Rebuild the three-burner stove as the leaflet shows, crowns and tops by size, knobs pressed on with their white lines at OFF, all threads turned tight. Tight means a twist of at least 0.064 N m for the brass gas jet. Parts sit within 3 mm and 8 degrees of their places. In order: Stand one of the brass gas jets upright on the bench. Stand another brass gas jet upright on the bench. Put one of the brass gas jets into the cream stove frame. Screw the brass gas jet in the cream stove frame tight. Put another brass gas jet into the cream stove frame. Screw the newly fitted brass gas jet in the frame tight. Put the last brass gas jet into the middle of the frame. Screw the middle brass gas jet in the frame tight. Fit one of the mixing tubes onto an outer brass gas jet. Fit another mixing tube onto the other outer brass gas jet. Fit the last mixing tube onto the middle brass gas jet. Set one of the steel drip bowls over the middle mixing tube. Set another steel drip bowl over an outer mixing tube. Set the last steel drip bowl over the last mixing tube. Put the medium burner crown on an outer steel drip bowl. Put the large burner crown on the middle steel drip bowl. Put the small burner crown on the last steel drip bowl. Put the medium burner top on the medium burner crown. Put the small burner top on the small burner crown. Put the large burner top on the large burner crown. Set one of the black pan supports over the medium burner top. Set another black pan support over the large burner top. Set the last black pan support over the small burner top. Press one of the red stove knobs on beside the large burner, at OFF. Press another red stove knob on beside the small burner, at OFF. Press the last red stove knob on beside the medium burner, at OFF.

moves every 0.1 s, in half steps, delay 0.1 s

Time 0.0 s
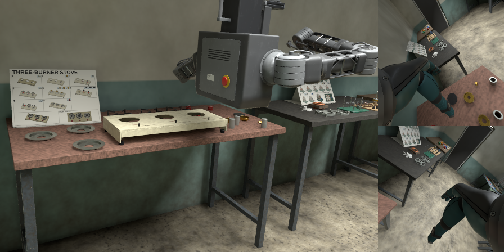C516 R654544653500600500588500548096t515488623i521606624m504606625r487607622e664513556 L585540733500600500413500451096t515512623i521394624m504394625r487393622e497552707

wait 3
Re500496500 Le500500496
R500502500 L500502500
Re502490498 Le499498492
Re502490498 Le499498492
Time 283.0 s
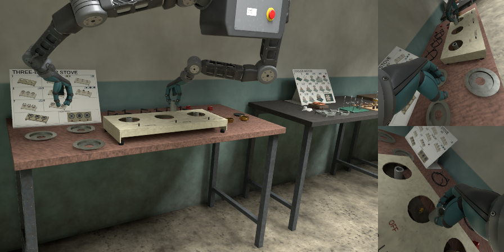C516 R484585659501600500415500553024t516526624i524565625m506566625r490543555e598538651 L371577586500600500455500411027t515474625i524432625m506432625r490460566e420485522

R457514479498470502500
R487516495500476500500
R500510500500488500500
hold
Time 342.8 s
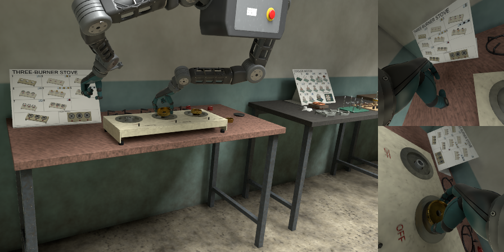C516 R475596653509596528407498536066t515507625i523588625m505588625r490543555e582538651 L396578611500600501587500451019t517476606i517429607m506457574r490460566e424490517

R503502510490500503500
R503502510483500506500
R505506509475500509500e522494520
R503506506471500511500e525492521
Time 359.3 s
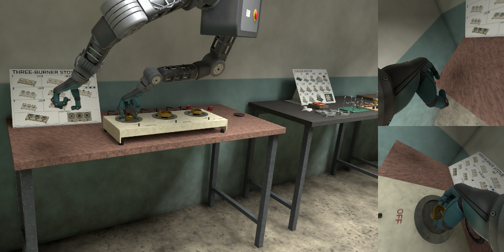C516 R434598631498600503400498502040t515519624i524574625m506575625r490543556e535536678 L387578555500600501600500495019t517476606i517429607m506457574r490460566e455490483

Rt500496500i500504500m500504500
Rt500492500i500509500m500509500r500499502
Rt500493500i500509500m500508500r500499505
Rt500497500i500504500m500503500r500499505
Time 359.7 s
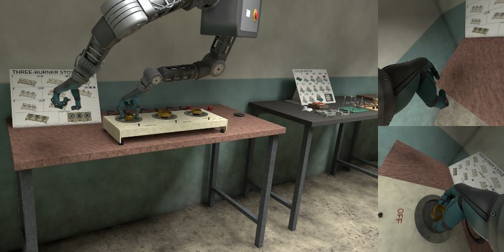C516 R435598631498600503400498502056t515511625i524582625m506583626r490542558e535537678 L387578555500600501600500495019t517476606i517429607m506457574r490460566e455490483

Rm500499500r500499506
R500488502t500499500i500501500m500501500r500499505
R502466504r500499504
R511458525500508500500t500492500i500508500m500508500r500499503
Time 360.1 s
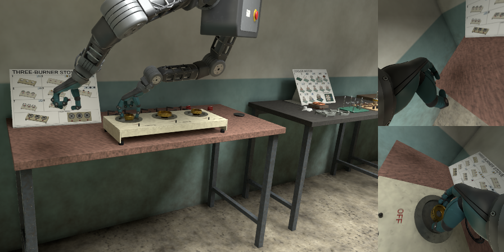C516 R435597631498600503400498502058t515511625i524583625m506583626r490541564e535536679 L387578555500600501600500495019t517476606i517429607m506457574r490460566e455490483

R525474555498522500500t500493500
R540496584498534498500r500500501
R547506595500538500500e556500532
R548506597500540500500e556496532
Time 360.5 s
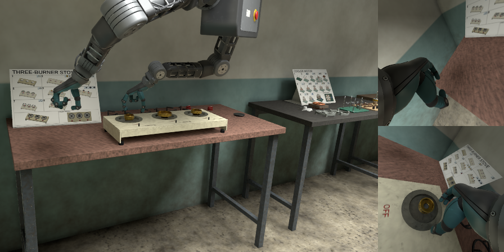C516 R440593643499600502402499518072t515504625i524590625m506590626r490540566e542537683 L387578555500600501600500495019t517476606i517429607m506457574r490460566e455490483

R546508597500540500500e556494528
R547508595500540500500e555494522
R551508593500538500500
R555506590500538500500
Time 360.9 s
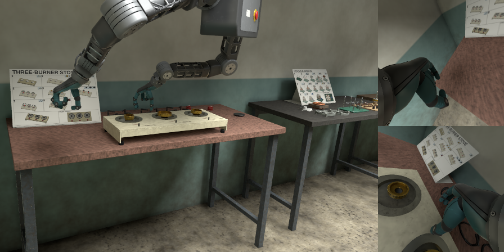C516 R449594662499600502410498544072t515503625i524590625m506590626r490540566e553535689 L387578555500600501600500495019t517476606i517429607m506457574r490460566e455490483

R557508588500540498500
R558508584500540500500
R560508582500540500500e548486516
R564506579500538500500
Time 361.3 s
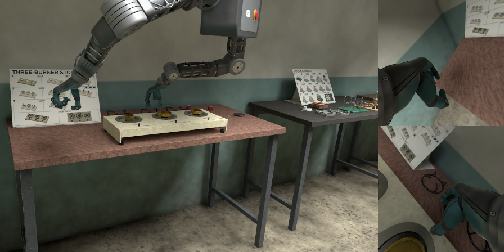C516 R461595679500600502425499567072t515503625i524590625m506590626r490540566e564534692 L387578555500600501600500495019t517476606i517429607m506457574r490460566e455490483

R564506579500538500500
R567508575500538500500
R571508574502540498500
R573508572502540498500e544482511
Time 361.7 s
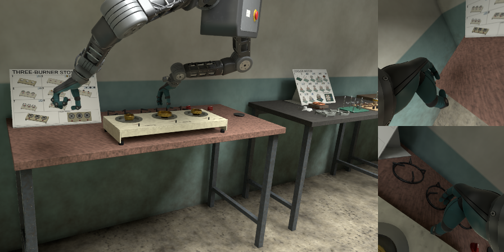C516 R474597695500600501446499584072t515503625i524590625m506590626r490540566e574531695 L387578555500600501600500495019t517476606i517429607m506457574r490460566e455490483

R573508570500540500500e542478511
R576508566500538500500e543478509
R580508563500538500500e545478505
R582506561500538500500e545478503
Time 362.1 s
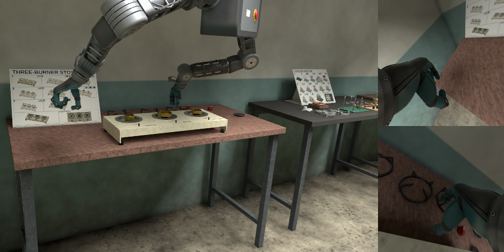C516 R489598709501600501470499595072t515503625i524590625m506590626r490540566e583526697 L387578555500600501600500495019t517476606i517429607m506457574r490460566e455490483

R581506559500540500500e542478501
R583508557500540500500e540478501
R587508554500540500500
R591506554500538500500
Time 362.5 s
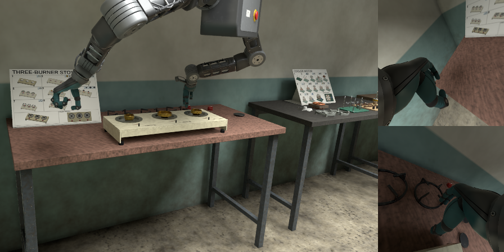C516 R507600722500600500501500600072t515503625i524590625m506590626r490540566e594521697 L387578555500600501600500495019t517476606i517429607m506457574r490460566e455490483

R593506552502538498500
R596508547500538498500
R598508543500540500500e539472491
R600508543500540500500e539472491
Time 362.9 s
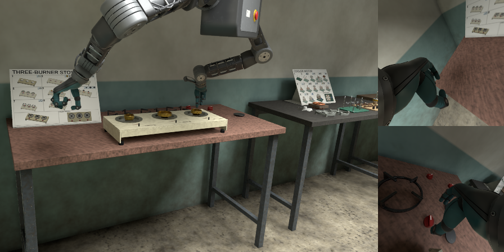C516 R526601732500600500527500596072t515503625i524590625m506590626r490540566e603515696 L387578555500600501600500495019t517476606i517429607m506457574r490460566e455490483

R600508543502540500500e535476490
R591512540500538500500
R580516533500538500500
R555522524500536500500
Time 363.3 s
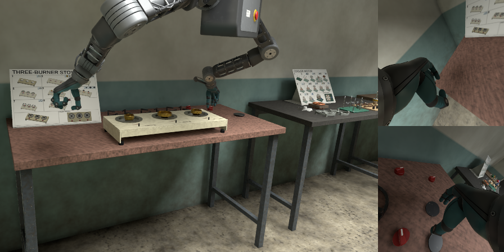C516 R543603739499600500549500587072t515503625i524590625m506590626r490540566e608512694 L387578555500600501600500495019t517476606i517429607m506457574r490460566e455490483

R529528511500534498500
R508524503500524500500
R500514500500512500500
hold
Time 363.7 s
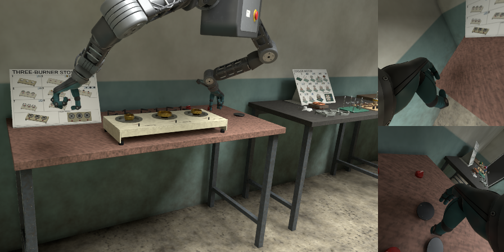C516 R548607742499600500566501575072t515503625i524590625m506590626r490540566e607516690 L387578555499600501600501495019t517476606i517429607m506457574r490460566e455490483

hold
hold
R489512511
R481524524502500500500
R475534529
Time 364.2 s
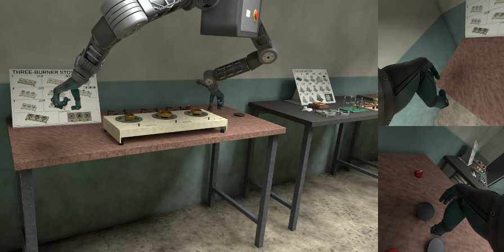C516 R548608742500600500566500575072t515503625i524590625m506590626r490540566e605517690 L387578555500600501600500495019t517476606i517429607m506457574r490460566e455490483

R479538527
R488538518500498500500e469516508
R493532511e478510505
R498518502
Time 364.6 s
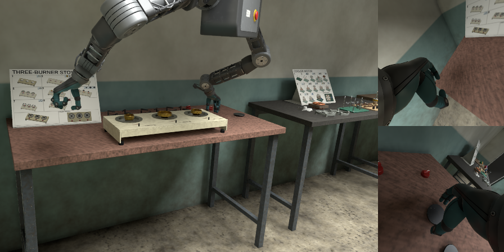C516 R544616748500600501566500575072t515503625i524590625m506590626r490540566e597522692 L387578555499600501600501495019t517476606i517429607m506457574r490460566e455490483

R500508500
hold
Rt500504500i500495500m500495500
hold
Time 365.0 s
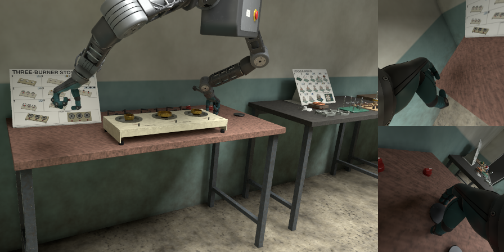C516 R544618748500600501566500576072t515503625i524590625m506590626r490540566e596523692 L387578555500600501600500495019t517476606i517429607m506457574r490460566e455490483

Rt500504500i500495500m500495500
Rt500504500i500495500m500495500
Rt500504500i500495500m500495500
Rt500504500i500495500m500495500
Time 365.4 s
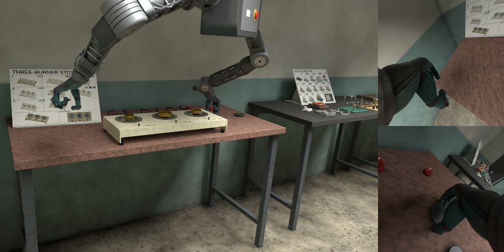C516 R544618748500600501566500576061t515508625i524583625m506584626r490540566e597523692 L387578555500600501600500495019t517476606i517429607m506457574r490460566e455490483

Rt500504500i500495500m500495500
Rt500499500i500499500m500499500
Rt500505500i500498500m500498499r500500499
Rt500511499i500496499m500496498r500500497
R498496500t501516498i499494499m500493498
R500472500t501515499r500500497
